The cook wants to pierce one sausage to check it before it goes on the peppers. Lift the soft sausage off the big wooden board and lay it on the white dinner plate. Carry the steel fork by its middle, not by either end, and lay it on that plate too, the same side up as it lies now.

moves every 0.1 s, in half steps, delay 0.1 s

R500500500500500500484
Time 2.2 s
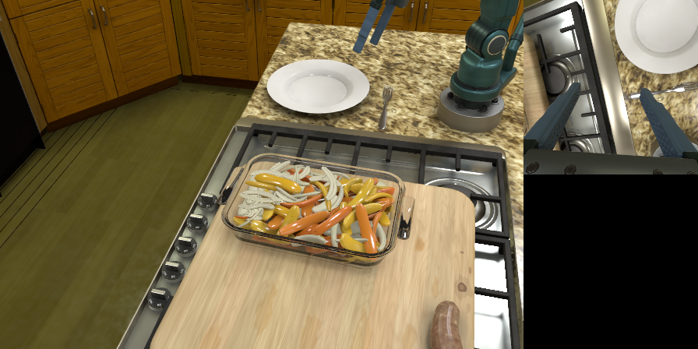C541 R550643511466594494553524581080

R500502496496506498500
R499504487491516494500
R496508472481532489500
R495512456472550482500
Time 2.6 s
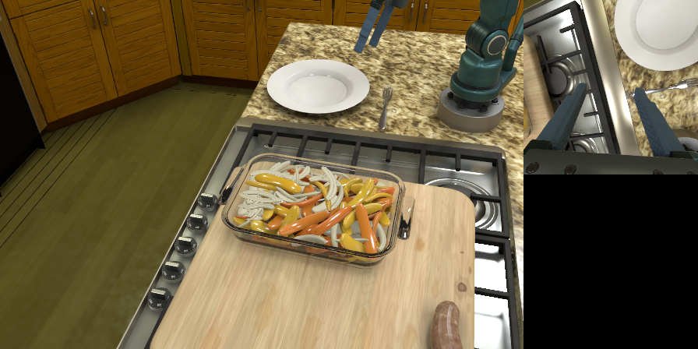C541 R550643509469595493560526576064

R495516444465568475500
R494520435462578470500
R492520432461584466500
R492520432462588463500
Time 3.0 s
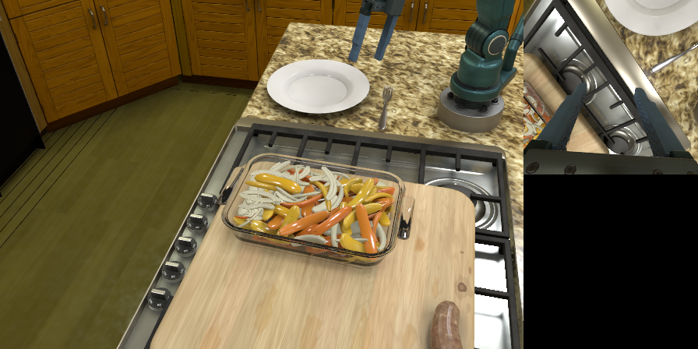C541 R549646499479596484588526539064

R493520433462590460500
R494520435464590459500
R495520437466588455500
R493518438470588453500
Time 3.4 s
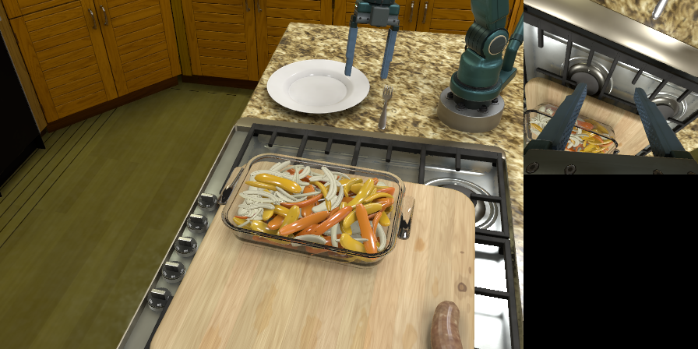C541 R548650488490595472599506486064

R492518439470586450500
R493516441474586448500
R493518441474584445500
R494518442477584441500
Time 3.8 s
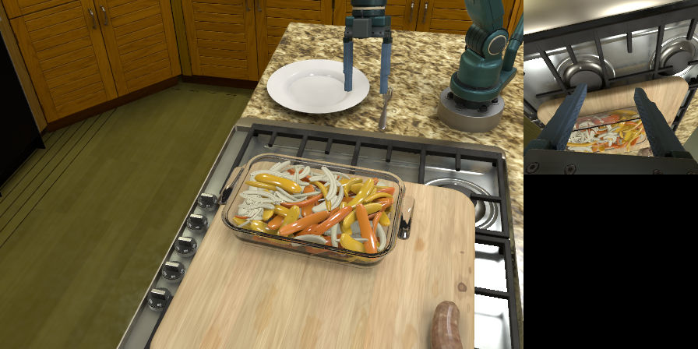C541 R546653478501591459578474443064

R493518441480582439500
R494518439481580436500
R494518439483576433500
R494520439483574430500
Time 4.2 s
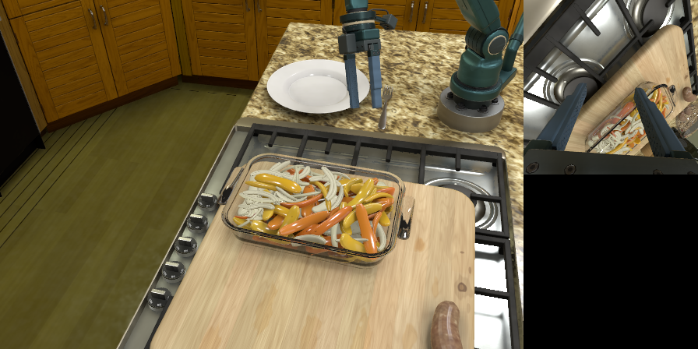C541 R545656468510584446531446422064

R494524439487572425500
R495526437489570424500
R497532436493566419500
R497540433495562418500
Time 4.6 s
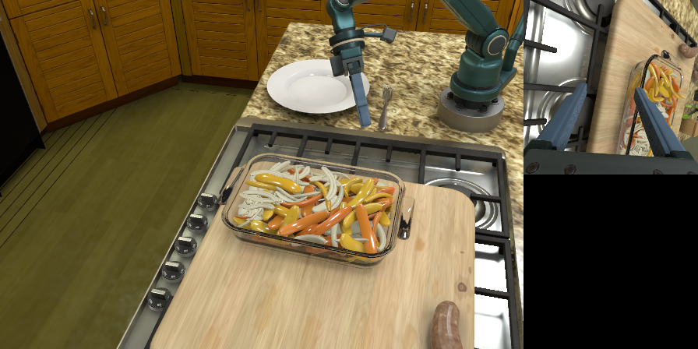C541 R544660458521573434473440425064

R500552433499558417500
R502562437506550420500
R505564449509538432500
R507558462511526450500
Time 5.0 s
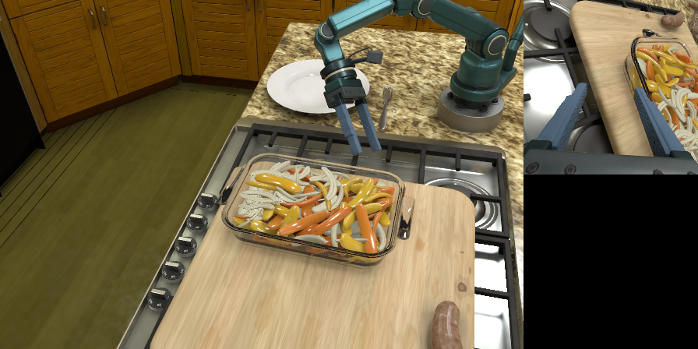C541 R545669447531562428430464439064

R505542478508514469500
R502524489505508485500
hold
R500502500
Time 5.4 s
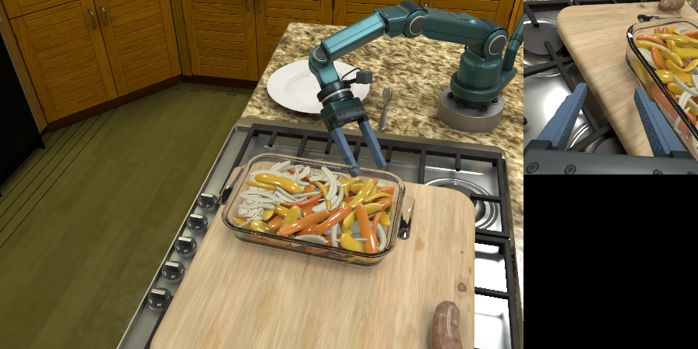C541 R545675444535560428422476443064

hold
hold
R500512500
R500524500
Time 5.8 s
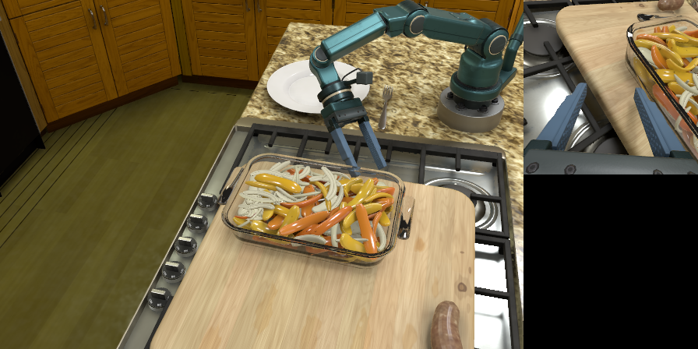C541 R545675444534560428422476443064

R501534502502498499500
R503536505504498500500
R505534508506498498500
R509534513508498497500
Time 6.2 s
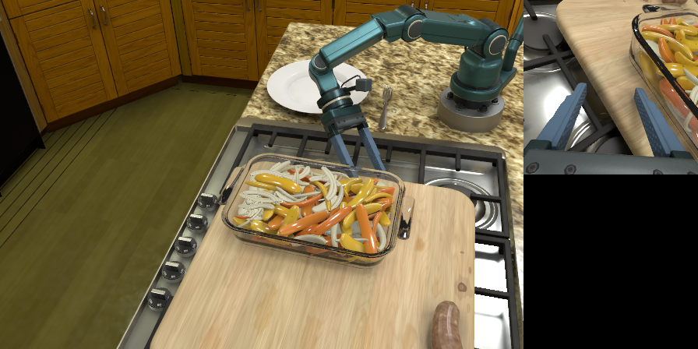C541 R545679445535560428422475442065

R512536523512496497500
R517536530515492497500
R520536535519490497500
R522534538521488499500
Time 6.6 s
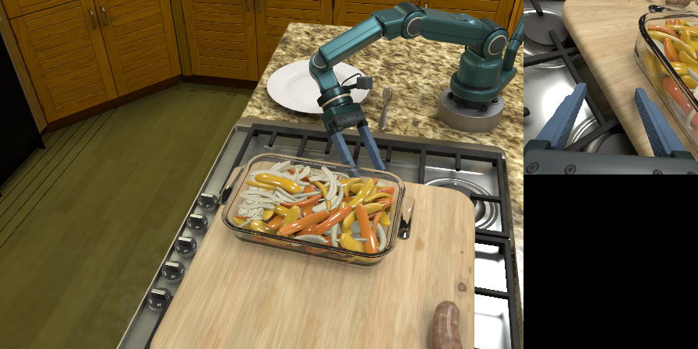C541 R546679448535560429425473440065

R521534536523488499500
R518534531521488499500
R515534524519492497500
hold
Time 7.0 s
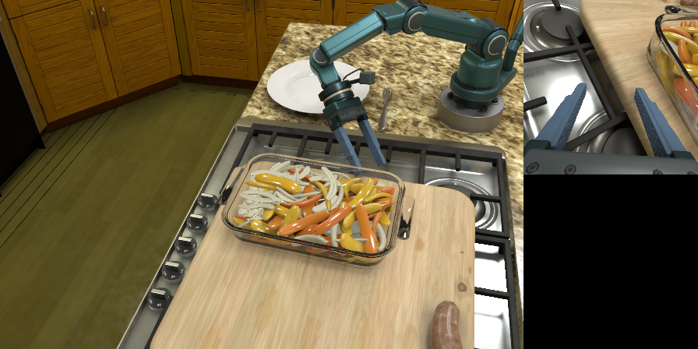C541 R548679452537564433430472434065

hold
hold
hold
R504512502507508493500
R502492499501516490500
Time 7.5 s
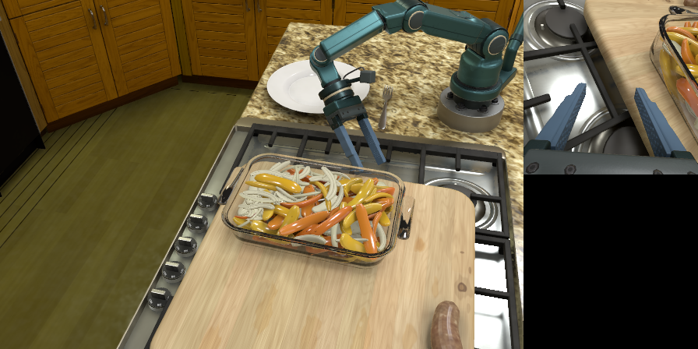C541 R548679453537564433430472435065

R501482497499524484500
R501474497500528481500
R500478500500522486500
hold
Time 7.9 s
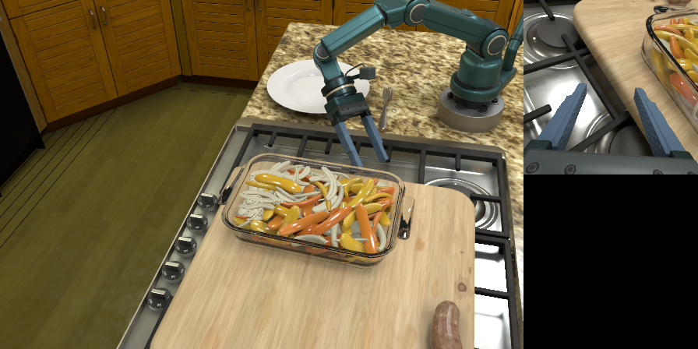C541 R548676452533560427419478445064

hold
hold
hold
R496498493501506497460
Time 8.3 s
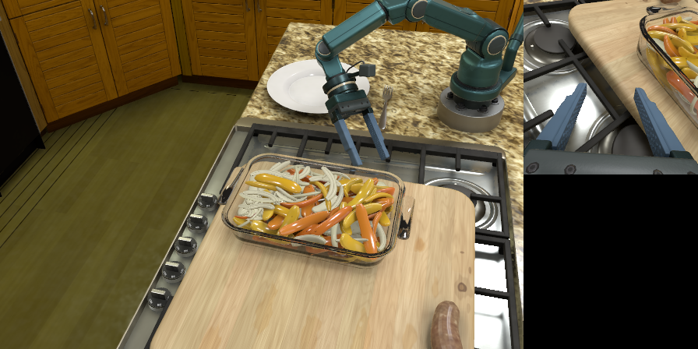C541 R548675453532560427418479447064

R489496483498514494460
R483494470497524488460
R478492462496530483476
R476492456495534482500
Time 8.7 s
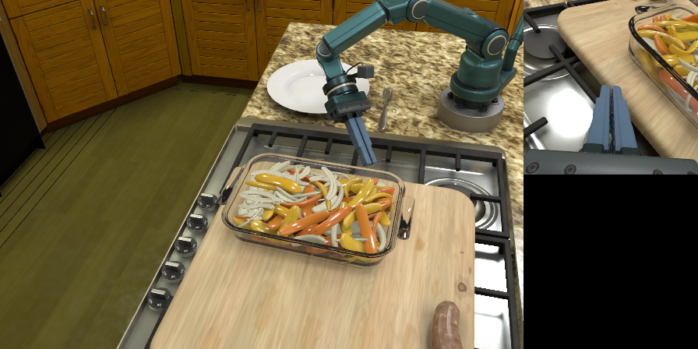C541 R546675449527557423412483456000

R475492454495536482500
R476498456497536481500
R476504459497534481500
R480510465498530482500
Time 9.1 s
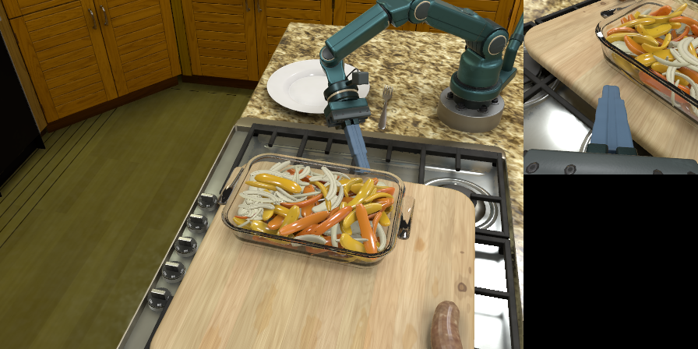C541 R541674441517553417403493475000

R484514475499524484500
R491522487502514489500
R498530497507506493500
R502532503511502498500
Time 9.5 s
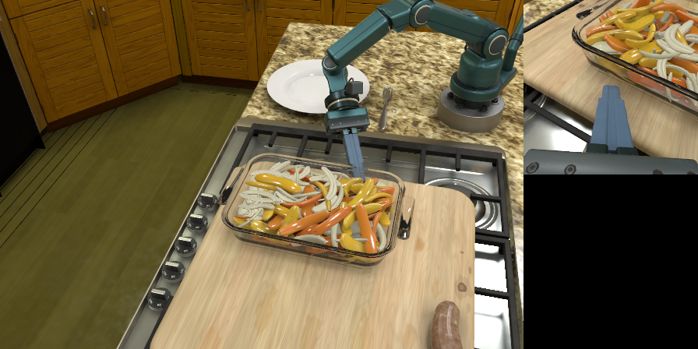C541 R539676438512552416401500485000

R505536511513500499500
R506538520514498500500
R508540528516498499500
R509540532519498500500
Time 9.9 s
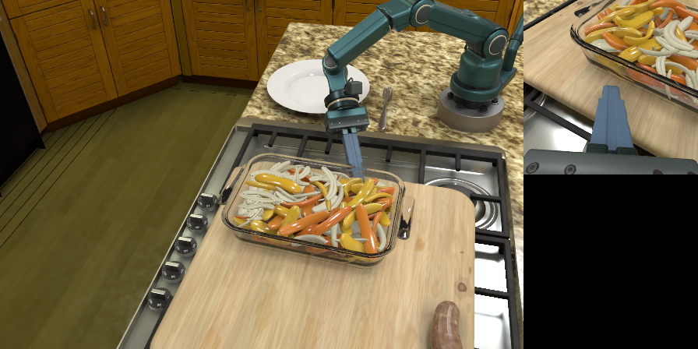C541 R539676440512554417401500486000

R509538532521498499500
R509538530521498499500
R509538525519498500500
R507538519
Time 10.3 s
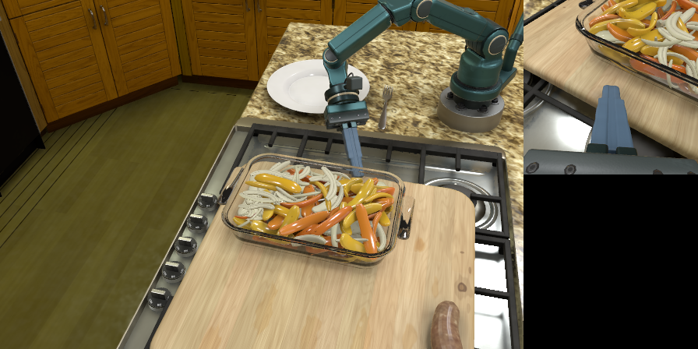C541 R540676444512558420401501485000

hold
hold
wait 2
R504516502506500498500
R498496501503500501500
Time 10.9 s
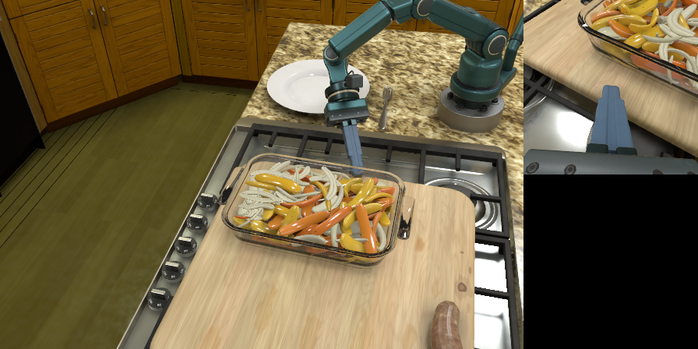C541 R540676445512559420401501485000

R489488502501502502500
R474484505505504504500
R452480510509508506500
R432482516514512510500
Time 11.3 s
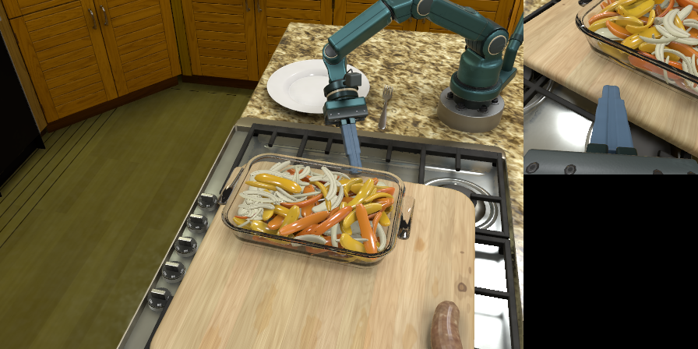C541 R538675446511560421401500487000

R414488517518516512500
R407494517519520514500
R404502509517524515500
R408508502514526515500
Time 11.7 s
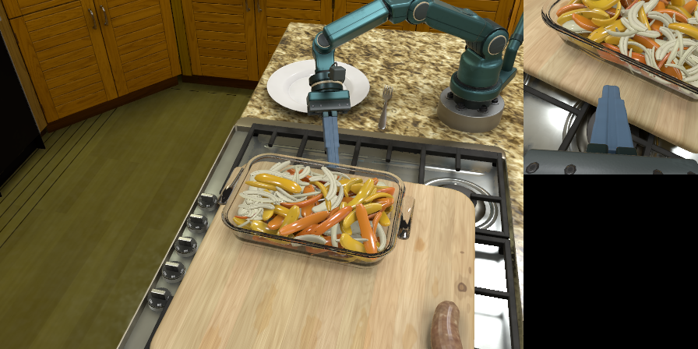C541 R524673448500568427400495495000

R426514495510522512500
R445516492506518510500
R470524493506510506500
R487530499507506503500
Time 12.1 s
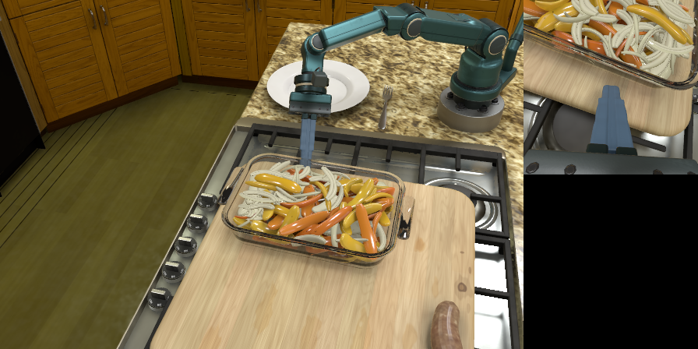C541 R512675448487572432401488507000

R498530504507502500500
R502532511509500496500
R506534520512502497500
R509534532516506495500
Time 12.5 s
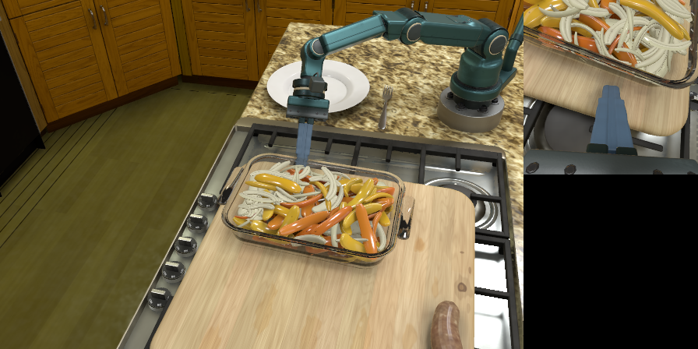C541 R512677447486573433401488508000

R513534539517508496500
R515534538517508496500
R514534529
R510534520
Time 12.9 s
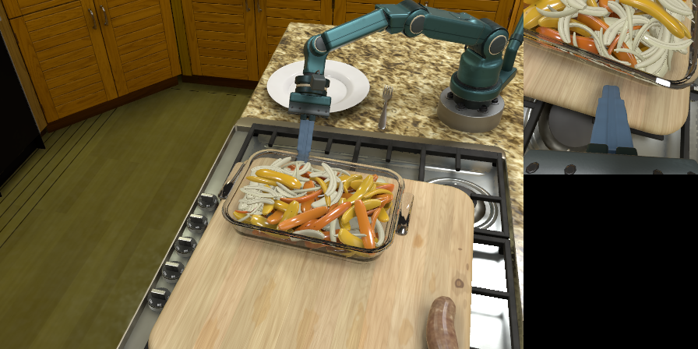C541 R512677451483575437401487512000

hold
R506534510509500496500
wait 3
R496532517511504498500
R484530527513510501500
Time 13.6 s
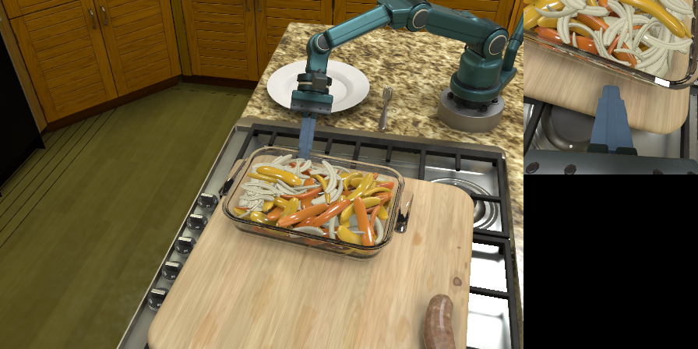C541 R513677452482576437402488513000

R471530540516518502500
R460530552516526499500
R457530551513530499500
R449530554511536498500
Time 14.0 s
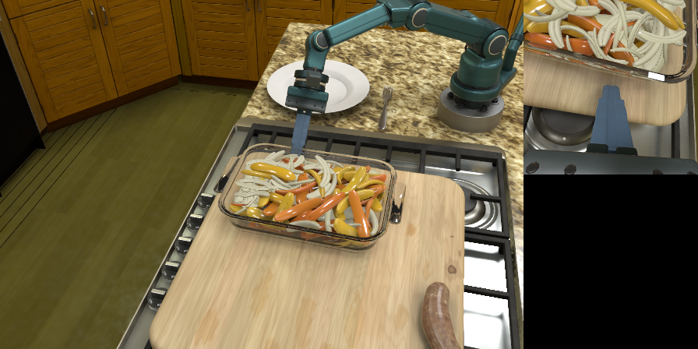C541 R507677458475578443404486524000

R445530552506540498500
R443530548504542500500
R442530542500540500500
R444532536498538501500
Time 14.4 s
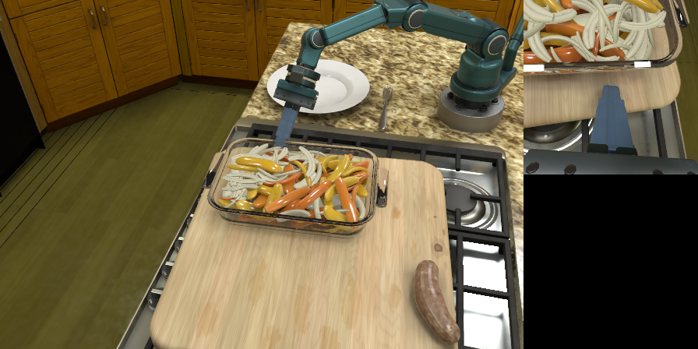C541 R497677465462577449412485544000

R453532528498532501500
R467528519497524499500
R485514510497514499500
R499498503498506497500
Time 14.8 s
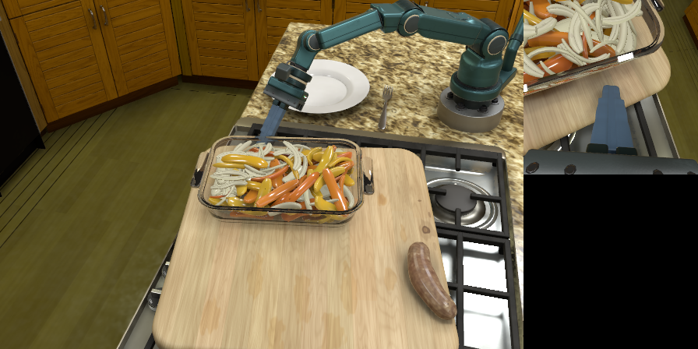C541 R491677468453574452419486558000

R517488504501496497500
R532482506502488496500
R556476506504474495500
R583476504505462492500
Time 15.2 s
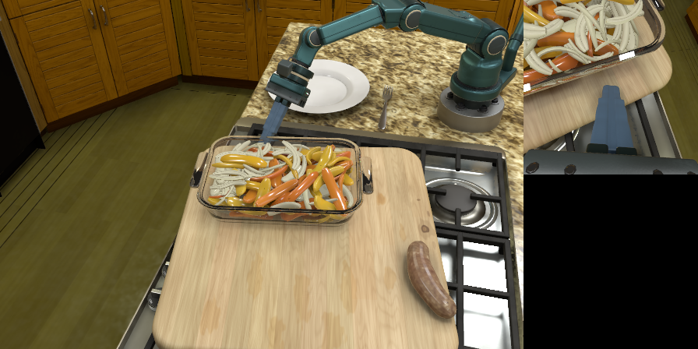C541 R495674469457575450416487553000

R607482496505452492500
R621488489505446492500
R628494482501442494500
R631496478500438496500
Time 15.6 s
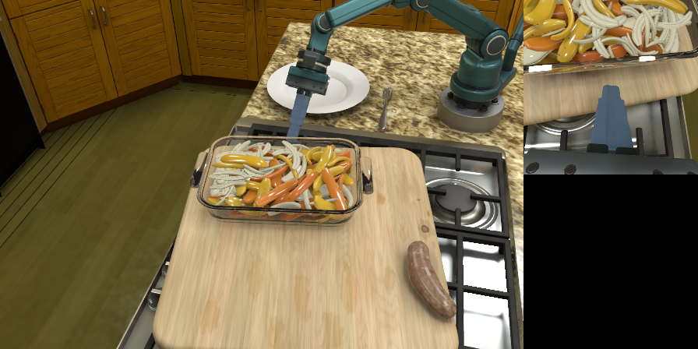C541 R513672467475578443404489527000

R631500475496438498500
R631504471494438502500
R622512464492444503500
R609518459492450503500
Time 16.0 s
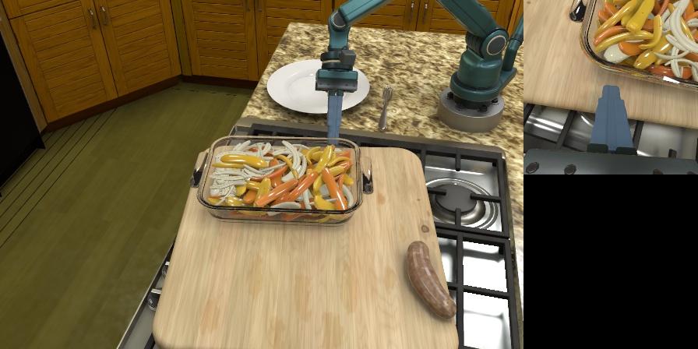C541 R534673463495576436401489494000

R585520462492460503500
R559518469494472502500
R534522483498484501500
R519526493
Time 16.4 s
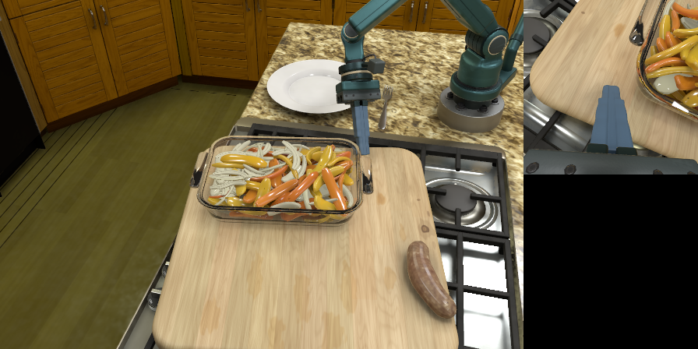C541 R546676457506574433404487476000

R510526501504496500500
R507524507506496498500
R511524517509494499500
R514524529511494498500
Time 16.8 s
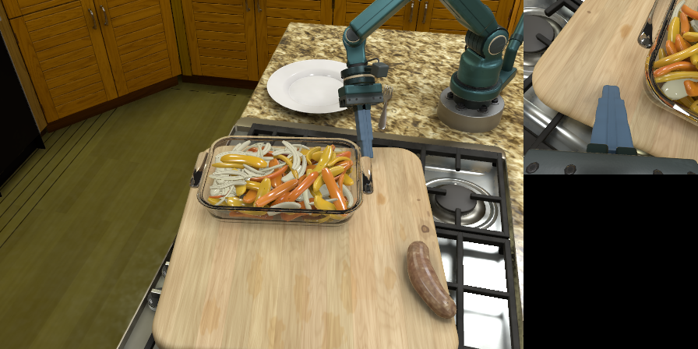C541 R546677457507574434404486475000

R516524540512492500500
R515524542
R513524535
R510524522509496499500
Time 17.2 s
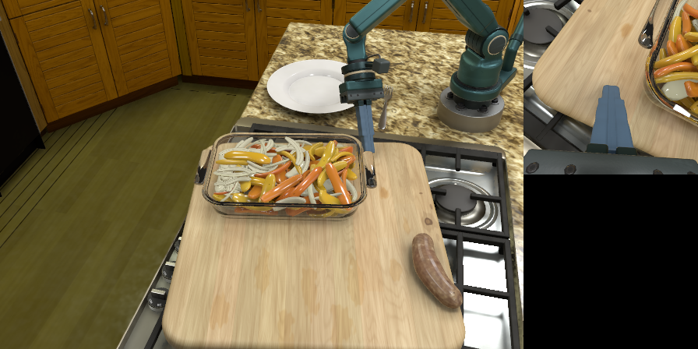C541 R548677462509576435405487472000

R506524513509498499500
hold
hold
R506524517509498499500
R508522528510496501500
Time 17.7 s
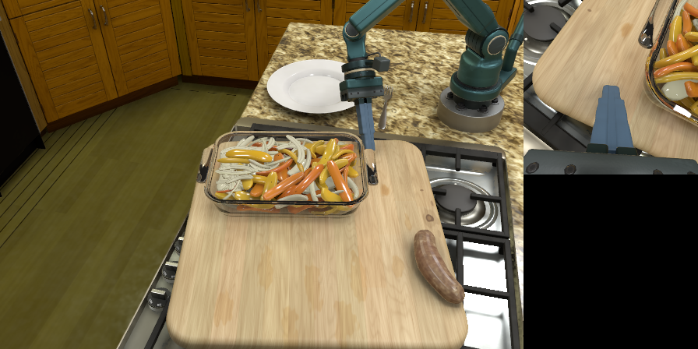C541 R548677463509576436405487471000

R510522546513494501500
R511522557513494501500
R508522568514496503500
R505522575514498503500
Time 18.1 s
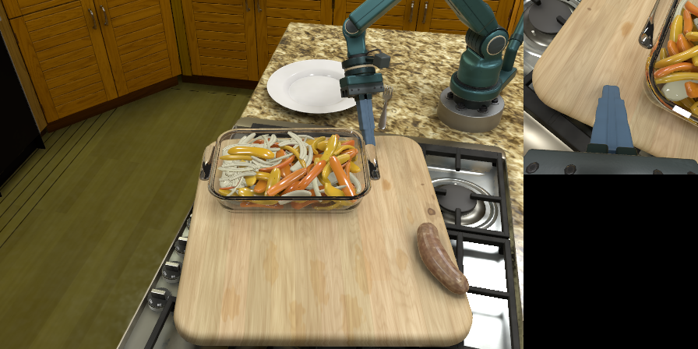C541 R549677469510578438406487469000

R501520580514500503500
R495520581512504504500
R489520583512508504500
R483520580511512502500
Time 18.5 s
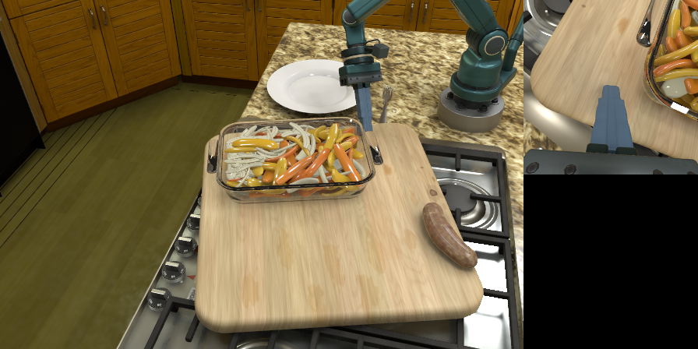C541 R549677480508580441406486469000

R476520577511514502500
R468520575509518503500
R460520571509522503500
R452520566508526502500
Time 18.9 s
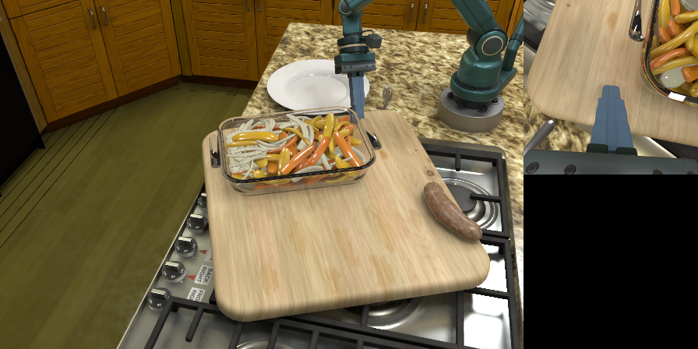C541 R545677492503582442404486476000

R445520559507528503500
R438520552507530503500
R434520545504530502500
R431520540504532502500
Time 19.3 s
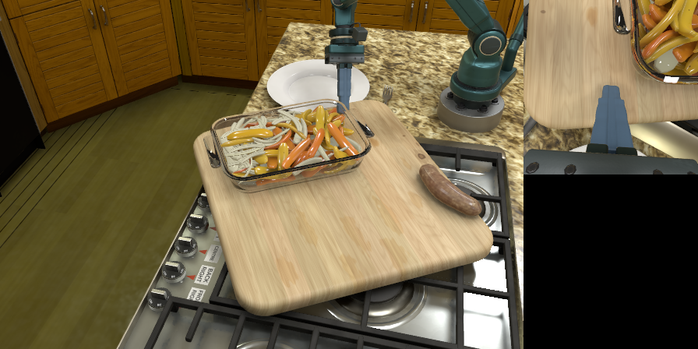C541 R537677501494582443402486490000

R427520535501532502500
R425522531501532502500
R425522527501532502500
R425522527501532502500
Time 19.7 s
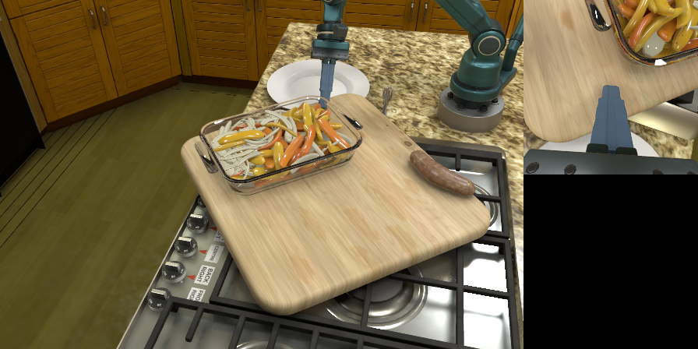C541 R525677506485581444401486506000

R425522527501534502500
R425522527500534500500
R430522524500532500500
R436524522498530501500
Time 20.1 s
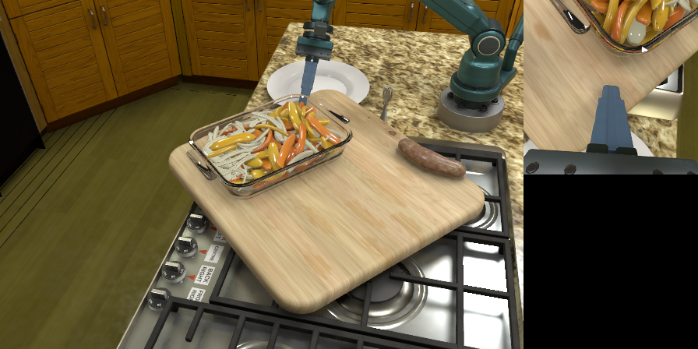C541 R514677510475580446404486523000

R448524519501524502500
R460522516501520502500
R478510510500512500500
R493496504499506498500
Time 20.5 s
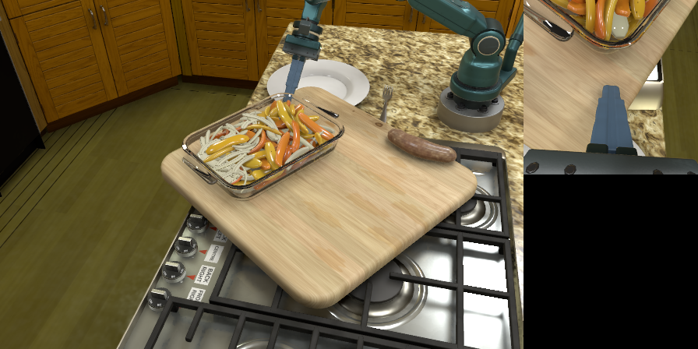C541 R506677513468579448407486535000

R508486505499500498500
R525476505499494498500
R552462503497484495500
R576452496496476493500
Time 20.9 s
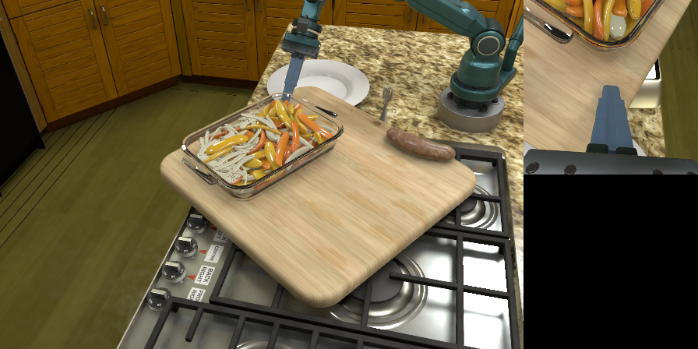C541 R508674513470579446407488534000

R592448481493468493500
R599450465490462492500
R597458447487458491500
R591466434486456490500
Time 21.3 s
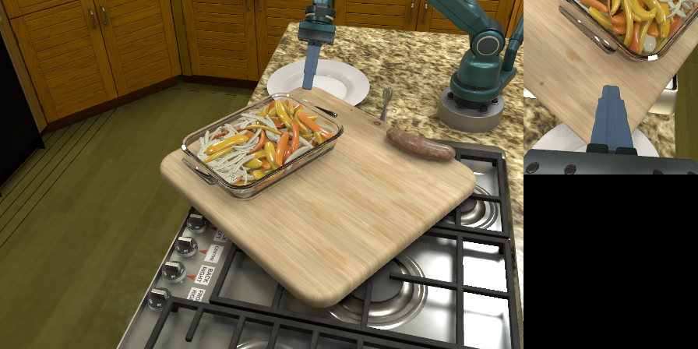C541 R523666510483577439402492517000

R584476424485456491500
R580482418486456493500
R577484413484456494500
R576486411487456494500
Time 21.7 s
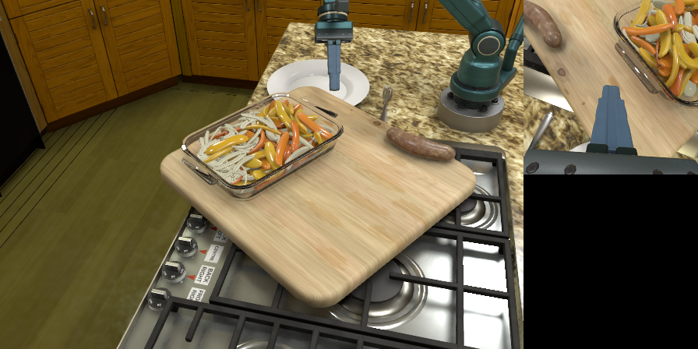C541 R537662497503572431400497493000

R576486411487456494500
R576486408487456494500
R578486407484456494500
R580486403484458494500
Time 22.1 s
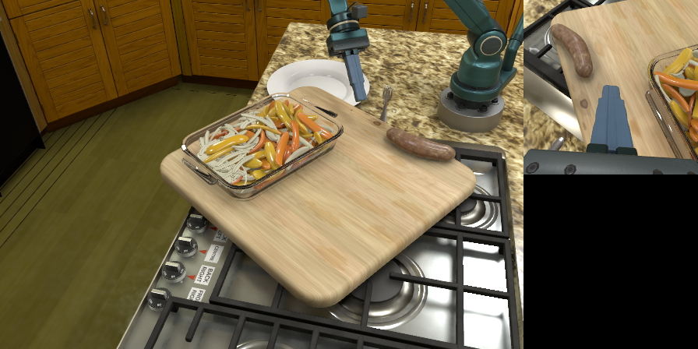C541 R549660482523567429405499468000

R580488406485460495500
R574492412488464496500
R559498429491472497500
R542504447493482497500
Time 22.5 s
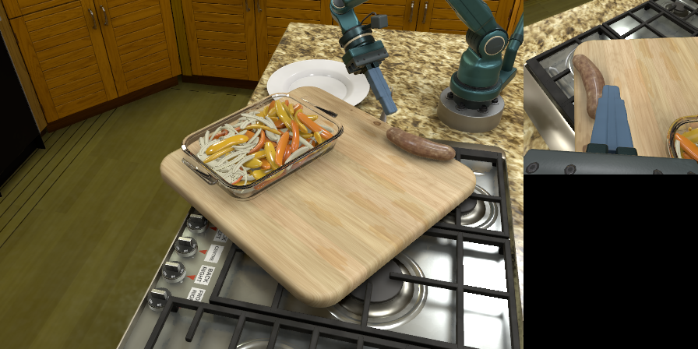C541 R562658467540561431415498448000

R524506470496490498500
hold
hold
hold
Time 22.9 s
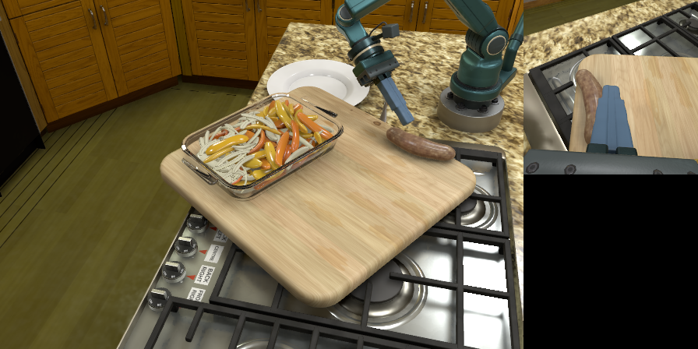C541 R566659462545559433418498443000

hold
R508506502502496499540
R517510504502492499540
R525518505504490500540
R528524506504488500527
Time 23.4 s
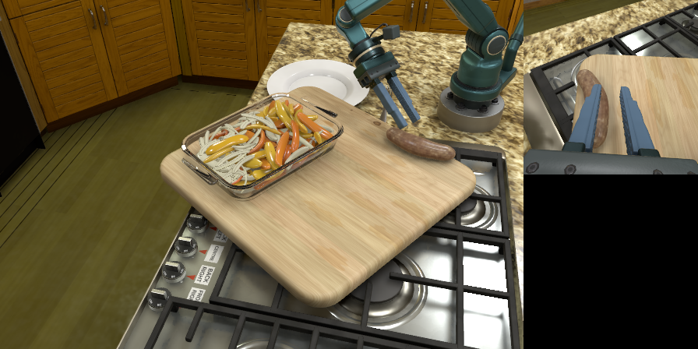C541 R568660462547559434420498441049

R528540503506486501500
R527554502506486501500
R523562499504488502500
R515562497
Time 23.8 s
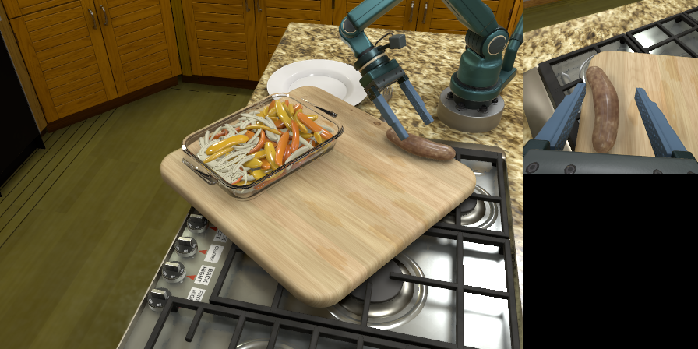C541 R572667462552561440424500435066

R509552496
R505540497501500502500
R503524498
hold
